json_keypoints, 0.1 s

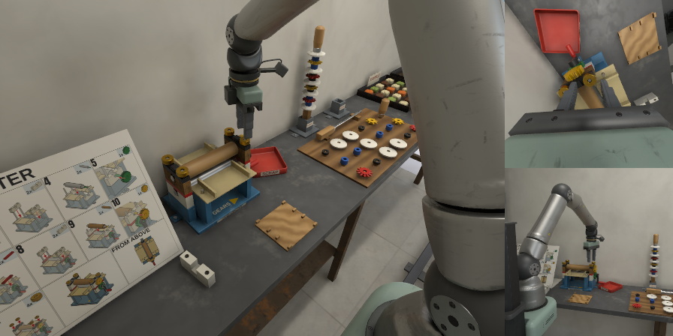R 569 -145 200, 0 0 -100, -92 40 0, 42. Base. Camera 111 284 569, 55 -56 -62, -70 -72 2
{"arm": {"points": [569.4, -144.9, 320.4, 597.5, -157.7, 200.4, 540.9, -132.9, 200.4]}, "base": [0.0, 0.0, 0.000]}

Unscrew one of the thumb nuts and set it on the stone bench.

{"arm": {"points": [568.0, -145.1, 303.4, 596.1, -157.8, 183.4, 539.5, -133.0, 183.4]}, "base": [0.0, 0.1, 0.000]}
